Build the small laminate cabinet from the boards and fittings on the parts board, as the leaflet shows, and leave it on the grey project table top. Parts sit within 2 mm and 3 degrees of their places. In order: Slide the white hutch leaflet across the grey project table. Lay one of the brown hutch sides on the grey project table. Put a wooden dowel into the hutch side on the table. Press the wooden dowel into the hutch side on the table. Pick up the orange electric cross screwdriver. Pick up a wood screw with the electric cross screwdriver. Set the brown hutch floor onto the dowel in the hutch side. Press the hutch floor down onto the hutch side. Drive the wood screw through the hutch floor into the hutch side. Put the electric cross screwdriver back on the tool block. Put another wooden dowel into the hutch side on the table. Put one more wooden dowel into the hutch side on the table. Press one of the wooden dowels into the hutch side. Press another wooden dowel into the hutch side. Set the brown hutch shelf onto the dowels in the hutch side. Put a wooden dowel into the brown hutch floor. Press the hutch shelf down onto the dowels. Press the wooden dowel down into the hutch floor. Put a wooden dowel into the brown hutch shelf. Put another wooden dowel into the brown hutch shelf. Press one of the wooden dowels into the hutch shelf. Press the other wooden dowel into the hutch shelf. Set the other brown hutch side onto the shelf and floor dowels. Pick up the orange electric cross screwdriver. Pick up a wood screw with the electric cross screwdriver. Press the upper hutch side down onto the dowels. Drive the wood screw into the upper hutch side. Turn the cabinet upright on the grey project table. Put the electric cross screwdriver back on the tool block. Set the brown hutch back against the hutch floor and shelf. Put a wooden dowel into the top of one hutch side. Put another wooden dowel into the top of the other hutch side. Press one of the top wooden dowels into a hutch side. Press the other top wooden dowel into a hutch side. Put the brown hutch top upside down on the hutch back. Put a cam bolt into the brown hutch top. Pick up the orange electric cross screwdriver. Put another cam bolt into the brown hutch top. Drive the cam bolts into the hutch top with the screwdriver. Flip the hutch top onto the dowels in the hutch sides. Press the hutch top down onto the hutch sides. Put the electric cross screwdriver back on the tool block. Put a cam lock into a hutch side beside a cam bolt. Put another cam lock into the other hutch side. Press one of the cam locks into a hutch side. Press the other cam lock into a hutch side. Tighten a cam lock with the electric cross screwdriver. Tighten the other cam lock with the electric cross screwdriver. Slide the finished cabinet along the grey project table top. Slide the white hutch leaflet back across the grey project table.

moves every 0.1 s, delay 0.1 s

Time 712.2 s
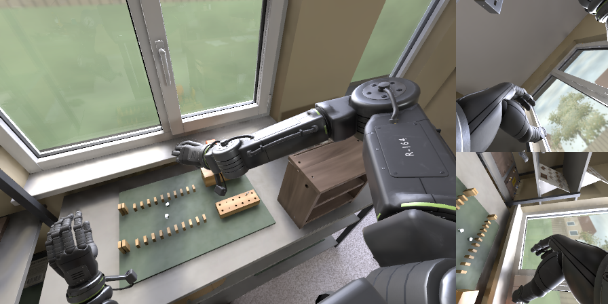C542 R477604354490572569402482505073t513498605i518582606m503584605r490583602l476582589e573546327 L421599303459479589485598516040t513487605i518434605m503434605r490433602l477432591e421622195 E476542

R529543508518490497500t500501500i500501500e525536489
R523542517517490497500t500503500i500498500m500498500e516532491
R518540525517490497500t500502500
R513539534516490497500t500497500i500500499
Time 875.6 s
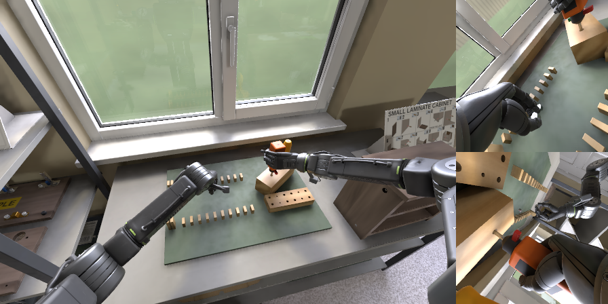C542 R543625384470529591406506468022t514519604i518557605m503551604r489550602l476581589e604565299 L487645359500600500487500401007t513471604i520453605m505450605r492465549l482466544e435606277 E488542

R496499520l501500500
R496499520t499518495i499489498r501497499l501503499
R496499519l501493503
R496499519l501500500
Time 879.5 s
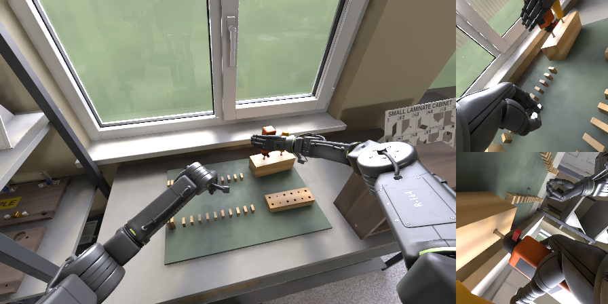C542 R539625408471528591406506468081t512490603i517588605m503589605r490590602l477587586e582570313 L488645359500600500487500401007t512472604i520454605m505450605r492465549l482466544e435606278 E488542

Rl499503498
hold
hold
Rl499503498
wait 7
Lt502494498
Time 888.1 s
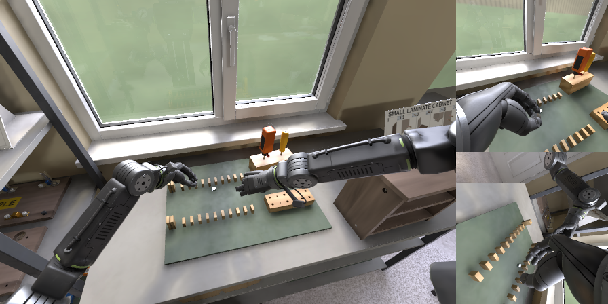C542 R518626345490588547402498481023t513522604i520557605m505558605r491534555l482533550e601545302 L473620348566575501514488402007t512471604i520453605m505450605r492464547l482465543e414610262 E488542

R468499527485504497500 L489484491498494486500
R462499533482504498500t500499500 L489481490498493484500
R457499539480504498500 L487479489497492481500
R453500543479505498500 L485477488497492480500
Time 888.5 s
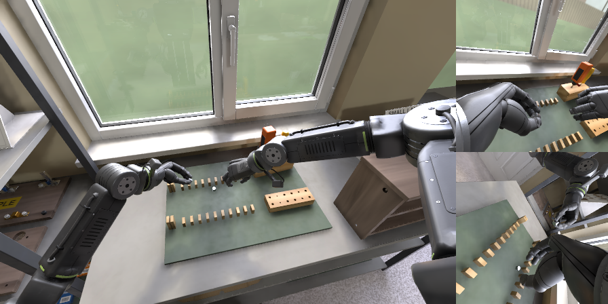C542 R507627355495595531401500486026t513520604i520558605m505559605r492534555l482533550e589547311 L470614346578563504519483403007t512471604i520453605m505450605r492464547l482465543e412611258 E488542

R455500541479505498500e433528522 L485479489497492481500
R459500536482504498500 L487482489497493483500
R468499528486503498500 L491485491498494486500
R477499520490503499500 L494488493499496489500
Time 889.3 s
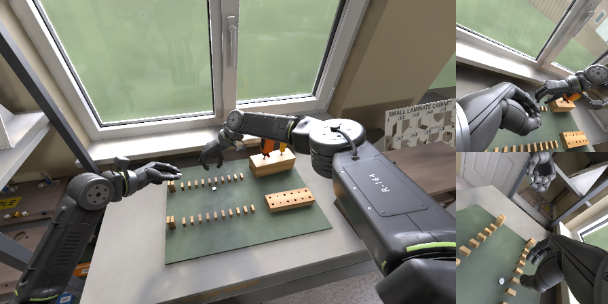C542 R488627372500600500400500492026t513520604i520558605m505559605r491534555l482533550e555562320 L465604341592538512524472407007t512471604i520453605m505450605r492464547l482465543e410614248 E488542

L501499499
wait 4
R501499499 L501499499
R502499499
L502500499
hold
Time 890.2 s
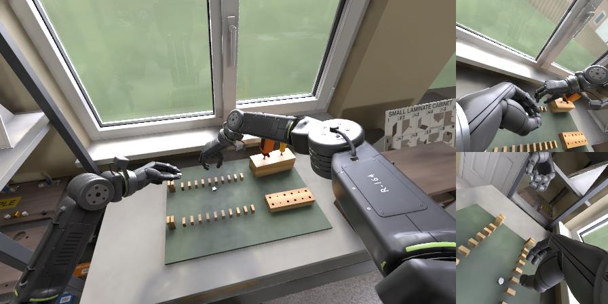C542 R488627372500600500400500493026t513520604i520558605m505559605r491534555l482533550e555562320 L465604341592538512524472407007t512471604i520453605m505450605r492464547l482465543e410615248 E488542

L501500499
hold
L500499499
R500500499 L500500499
R500505499e495506500 L500504499e499504502
R500513499e495514500 L501512499e499512502
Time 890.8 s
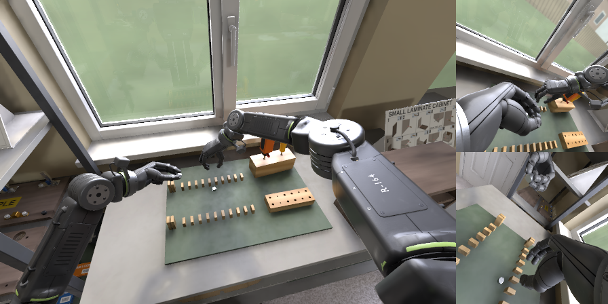C542 R488627372500600500400500493026t513520604i520558605m505559605r492534555l482533550e555562320 L465604341592538512524472407007t512471604i520453605m505450605r492464547l482465543e410615248 E488542

R501522499e496523500 L501522499e500521501
R501529499e496530500 L500530499e501527500
R501531499e496532500 L500532499e501529499
R500531498e496532500 L500531499e501529500
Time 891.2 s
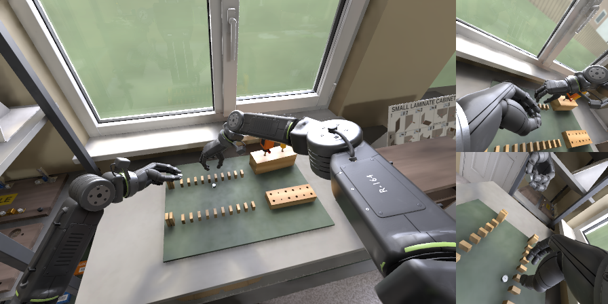C542 R488628372500600500400500493026t513520604i520558605m505559605r491534555l482533550e554561320 L465605341592538512524472407007t512471604i520453605m505450605r492464547l482465543e410613248 E488542

R500528498e496530500 L501528499e501528501
R500526498e497529500 L501526499e501527502
R501521499e498526500 L501521499e500525503
R501513499e499518500 L500513499e499519504
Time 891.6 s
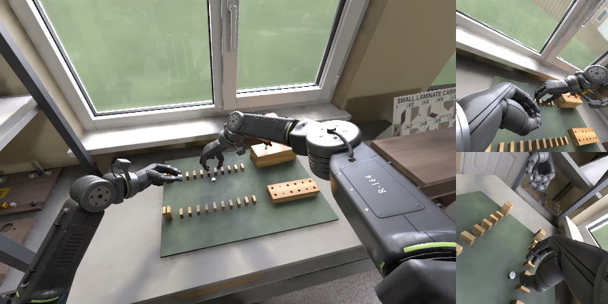C542 R488629372500600500400500492026t513520604i520558605m505559605r491534555l482533550e554561320 L465606341592538512524472407007t512471604i520453605m505450605r492464547l482465543e410614248 E488542

Re498509501 Lt501492498m500506497
hold
hold
hold
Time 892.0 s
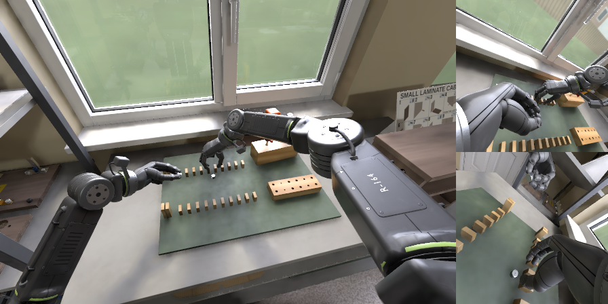C542 R488627372500600500400500493026t513520604i520558605m505559605r491534555l482533550e554561320 L465604341592538512524472407007t513471604i520453605m506450605r492464547l482465543e410615248 E488542

hold
hold
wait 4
R500507498
R500515498
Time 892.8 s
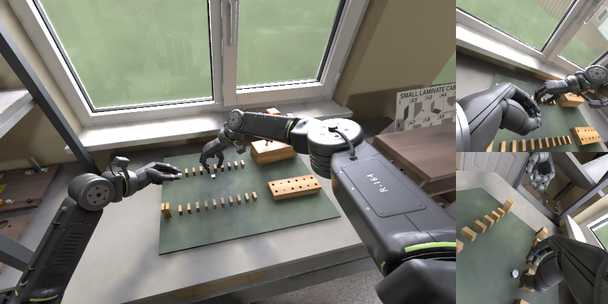C542 R488628372500600500400500493026t513520604i520558605m505559605r491534555l482533550e554562320 L465604341592538512524472407007t513471604i520453605m506450605r492464547l482465543e410615248 E488542

R500521497500500499500
R500521497
R500518498
R500516498500500500500
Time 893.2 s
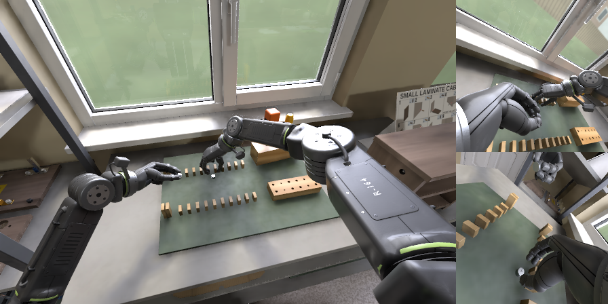C542 R488634372500600500400500493026t513520604i520558605m505559605r491534555l482533550e553565320 L465604341592538512524472407007t513471604i520453605m506450605r492464547l482465543e410615248 E488542

R501515499
R501514498
R501510499
hold
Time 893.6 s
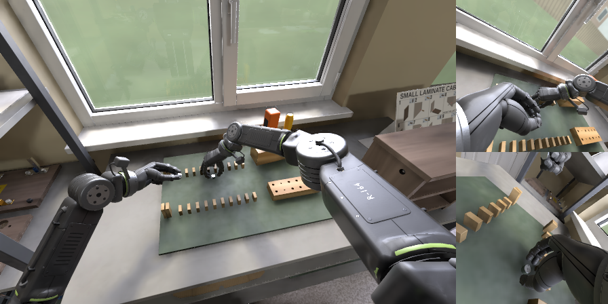C542 R488639372500600500400500492026t513520604i520558605m505559605r492534555l482533550e550569319 L465604341592538512524472407007t513471604i520453605m506450605r492464547l482465543e410615248 E488542

hold
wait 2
Rt500506500i500494500m500495500
Rt500511500i500489500m500490500
Rt500504499i500498499m500499500
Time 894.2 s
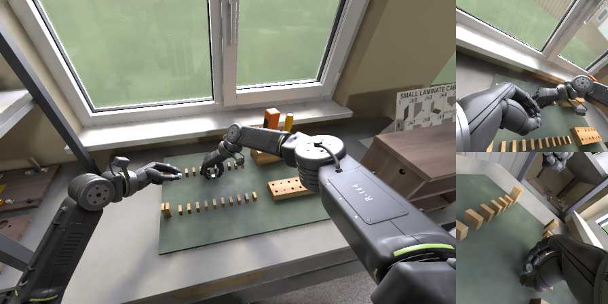C542 R488640372500600500400500492024t513521604i520557605m505558605r491534555l482533550e550570319 L465604341592538512524472407007t513471604i520453605m506450605r492464547l482465543e410615248 E488542

Rt501508498i499496499m500497499r500501498l501501499
Rt500503500i500497500m500496500r500500501l500500501
R500499498t500501501i500497501m500496501r500500501l500500501
Rt500498500i500501500m500501500
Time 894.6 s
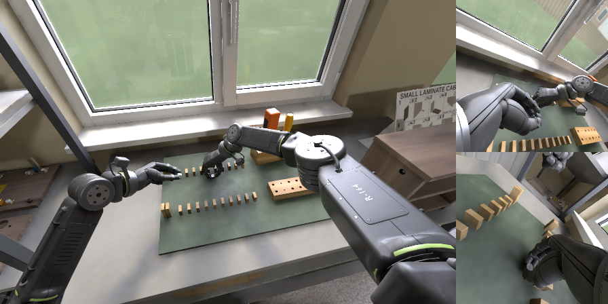C542 R488640372500600500400500492009t513529604i520551605m505552605r492534554l482533549e550570319 L465604341592538512524472407007t513471604i520453605m506450605r492464547l482465543e410615248 E488542

Rt500504498i499500499m500500499r500500499l500500499
Rt501508497i499497498m500499498r500500497l501500498
Rt500506498m500497499
Rt500505499i500496499m500496499r500500498l501500498
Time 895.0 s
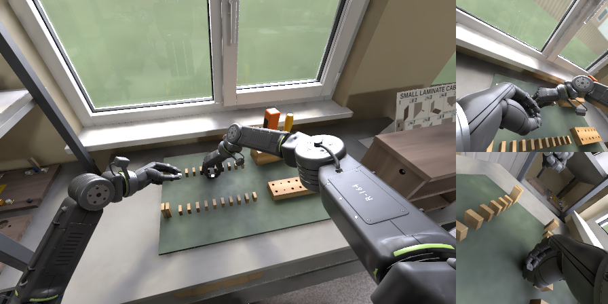C542 R488640372500600500400500492009t513530603i519550605m505552605r492534554l482533549e550570319 L465604341592538512524472407007t513471604i520453605m506450605r492464547l482465543e410615248 E488542

Rt500502500i500498500m500498500r500500498l501500498
Rr500500498l500500498
Rt500504499m500498499r500500498l500500498
Rt501505499i500497499r500501498
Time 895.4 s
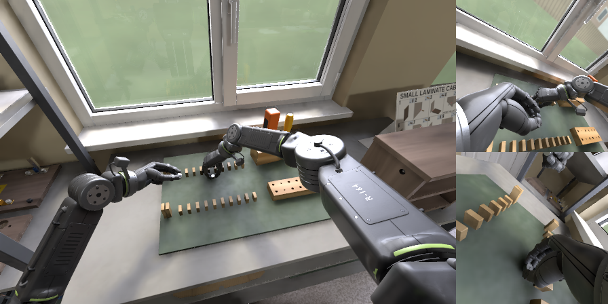C542 R488640372500600500400500492009t513529604i520550605m506551605r492534552l483533547e550570319 L465604341592538512524472407007t513471604i520453605m506450605r492464547l482465543e410615248 E488542

Rm500497499l500501499
R501498499
R501494499t500506498r500501499l500501499
R501488499
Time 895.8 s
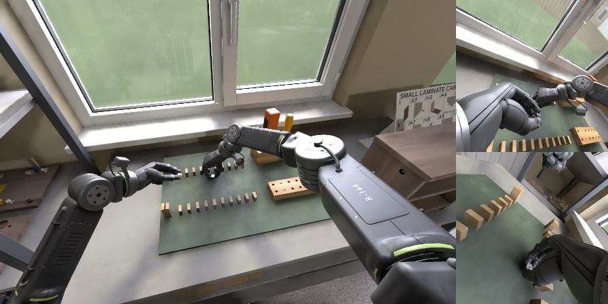C542 R488640372500600500400500492008t513529604i520549605m506551605r492534550l482534545e550570319 L465604341592538512524472407007t513471604i520453605m506450605r492464547l482465543e410615248 E488542

R500479499
R500473498
R500469498
R501471498t501506498i499497499m499496499r500501499
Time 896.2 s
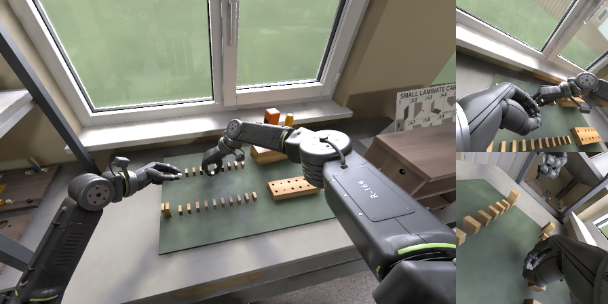C542 R488635372500600500400500493008t513530604i520549605m506551605r492535549l482534544e552567320 L465604341592538512524472407007t513471604i520453605m506450605r492464547l482465543e410615248 E488542

R501476499e502485503
R501482499
R501489499i499496499l500501499
R500493499
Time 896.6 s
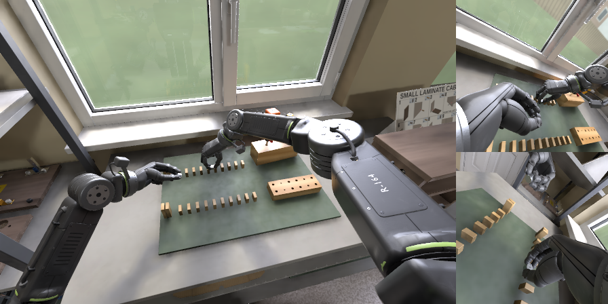C542 R488627372500600500400500492007t513530604i520549605m505551605r492536548l482534544e555561320 L465604341592538512524472407007t513471604i520453605m506450605r492464547l482465543e410615248 E488542

hold
Rt501505499i500497499m500498499
hold
Rt500505499l500499501
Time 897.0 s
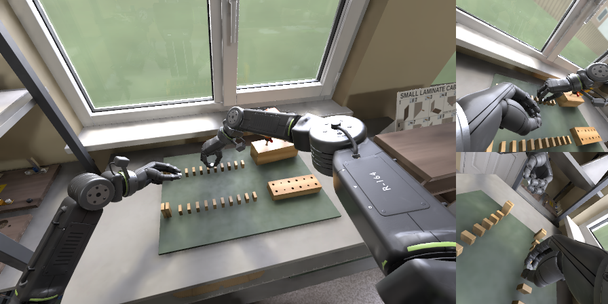C542 R488625372500600500400500492007t513530604i520549605m505550605r492536548l482535543e555560320 L465604341592538512524472407007t513471604i520453605m506450605r492464547l482465543e410614248 E488542

Rr500499501
Lt499491497
R506494495497502502500 L500501491499499497500
R514486489493505506500 L499503478499496492500
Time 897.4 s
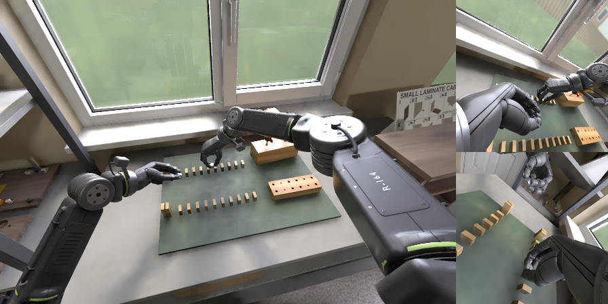C542 R488625372500600500400500492007t513530604i520549605m505551605r492535549l482534544e555560321 L465604341592538512524472407007t513471604i520453605m506450605r492464547l482465543e410614248 E488542

R523477484489509511500 L498504465498494487500
R527473480487511513500 L498505458498493484500
R529471479486512514500t501506498m500497498 L498505455497493483500
R529472479485511514500t501507497i499497499m500496498r499501499 L497506455497493483500
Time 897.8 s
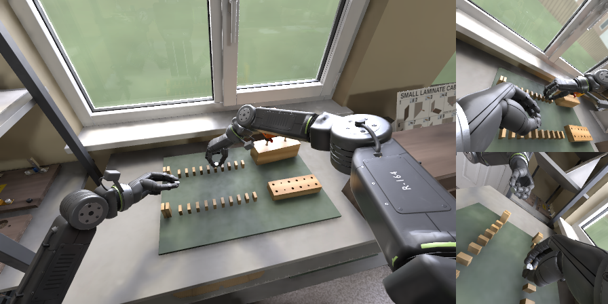C542 R493619368491599491400491501007t513530604i520549605m505551605r492535549l481534544e566558319 L464605332595527517526468409007t512471604i520453605m506450605r492464547l482465543e410618237 E488542

R529472480485511514500t501508497l501501499e548507483 L497506456497493482500
R529472479485511514500t500507498r500501498e547512480 L497506456498493482500
R529472479485511514500l500501499e545513478 L498504463498494485500
R529472479485511514500e543514475 L499502476t501491497
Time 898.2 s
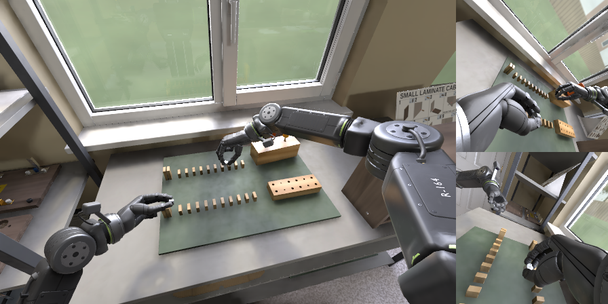C542 R502610361473594477404477517007t513530604i520549605m505551605r491536548l482535544e583559314 L463607318597509525526459412007t512471604i520453605m506450605r492464547l482465543e412621218 E488542

R529473479485511514500e540513474
R528473479485511514500e539513471
R528473479485511514500e537513469
R528473478485511514500e534512469
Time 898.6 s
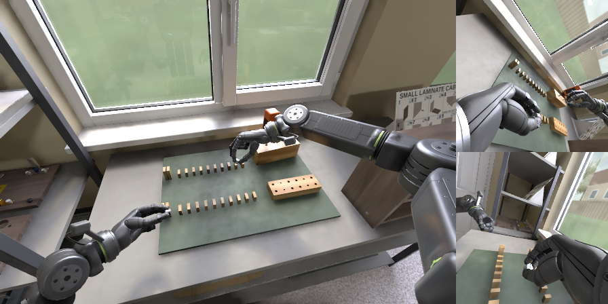C542 R511601354456584468412466533007t513530604i520549605m505551605r492536547l481535543e597563306 L463607313596502528526456414007t512471604i520453605m506450605r492464547l482465543e413621210 E488542

R528473478485511514500e533511466
R528473478485511514500e531510465
R528473478485511514500e529508464
R528474478485511514500e527506463
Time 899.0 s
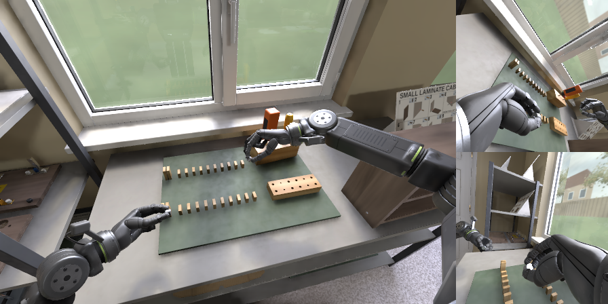C542 R519591347439570462423460550007t513530604i520549605m505551605r492536547l481535543e609567295 L463607313596502527525456414007t512471604i520453605m506450605r492464547l482465543e413621210 E488542

R528474478486511514500e526500462
R528474478486511514500e525494461
R526475479486511513500e522496461
R522477481487509512500e517501465
